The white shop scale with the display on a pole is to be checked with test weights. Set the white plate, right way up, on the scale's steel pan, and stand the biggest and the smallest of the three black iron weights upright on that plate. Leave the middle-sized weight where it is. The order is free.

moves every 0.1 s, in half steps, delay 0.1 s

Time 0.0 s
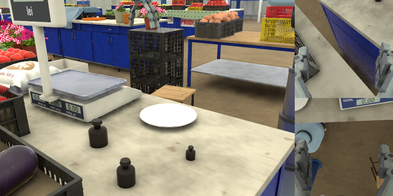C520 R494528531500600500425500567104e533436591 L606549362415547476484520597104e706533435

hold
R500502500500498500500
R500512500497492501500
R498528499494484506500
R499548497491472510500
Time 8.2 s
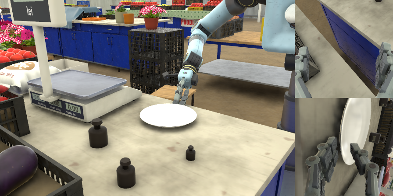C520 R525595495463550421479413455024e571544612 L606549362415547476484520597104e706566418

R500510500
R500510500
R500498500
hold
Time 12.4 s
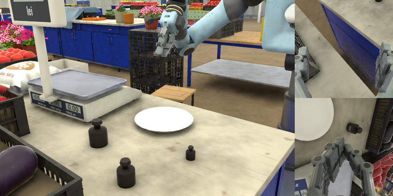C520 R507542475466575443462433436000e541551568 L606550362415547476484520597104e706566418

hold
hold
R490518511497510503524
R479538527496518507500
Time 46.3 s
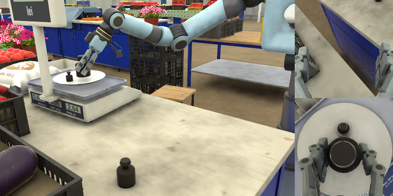C520 R434565509441579486477500597052e533544557 L606550362415547476484520597104e706566418

hold
hold
hold
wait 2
R506490500
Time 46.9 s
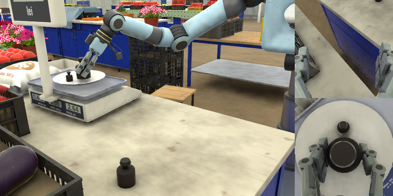C520 R434565509441579486477500597052e533544557 L606550362415547476484520597104e706566418

hold
hold
hold
R504494501
R504498501
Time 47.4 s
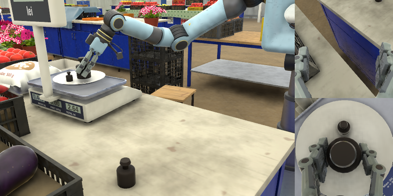C520 R434565509441579486477500597052e533544558 L606550362415547476484520597104e706566418

R504502501499500502500
R504504501
R504502501
R504502501
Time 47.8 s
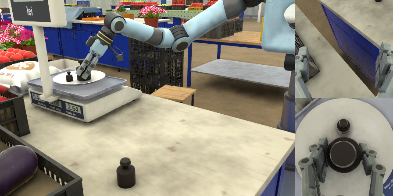C520 R434568509440579486477500597052e534545558 L606550362415547476484520597104e706566418

R504502499
R504506501
R504492501
hold
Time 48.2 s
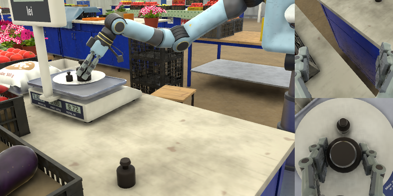C520 R435568509440579485477501597052e534545559 L606550362415547476484520597104e706566418

hold
hold
hold
R502494501
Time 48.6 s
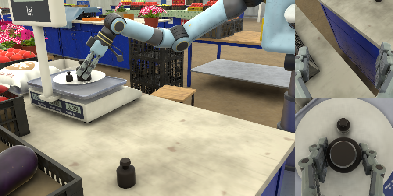C520 R435568509440579486477500597052e534545558 L606550362415547476484520597104e706566418

R500498500500500500519
hold
hold
hold
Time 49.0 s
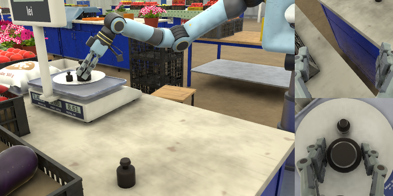C520 R434567509440579486477500597070e534545558 L606549362415547476484520597104e706566418

R502502501
hold
hold
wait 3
R500500500
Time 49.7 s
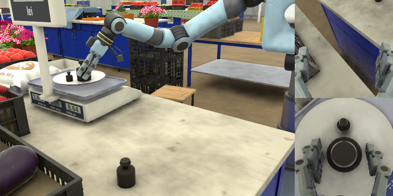C520 R435568509440579486477500597071e534545558 L606550362415547476484520597104e706566418

R500502500
hold
hold
hold
R510480503
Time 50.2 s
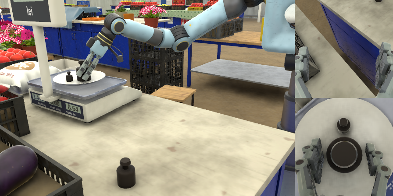C520 R435568509440579486477500597072e534545558 L606550362415547476484520597104e706566418

R521460507
R531442508
R541428509
R553420513
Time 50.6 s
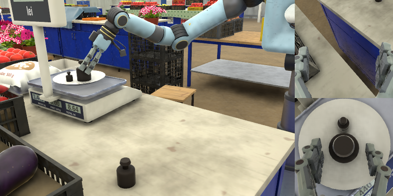C520 R440558510440579486477500597071e533542564 L606550362415547476484520597104e706566418

R562418516
R570420517
R570428517
R556444514
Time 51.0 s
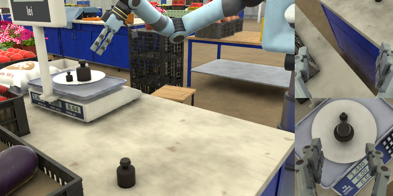C520 R453541513439578486477499597071e532533577 L606549362415547476484520597104e706566418

R541460511
R522480505
hold
hold
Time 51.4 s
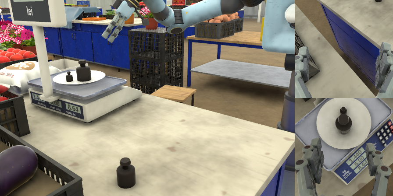C520 R461534515440579486477499597071e532529582 L606549362415547476484520597104e706566418

hold
hold
hold
hold
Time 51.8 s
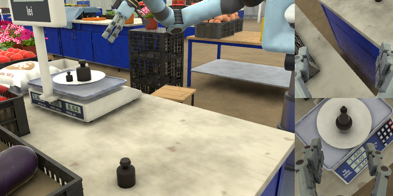C520 R461534515440579486477500597071e532529582 L606549362415547476484520597104e706566418

hold
hold
hold
hold
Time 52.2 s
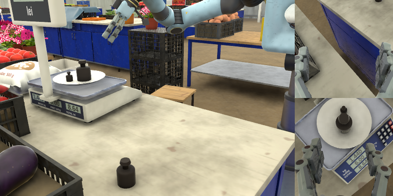C520 R461534515440579486477500597071e532529582 L606549362415547476484520597104e706566418

done
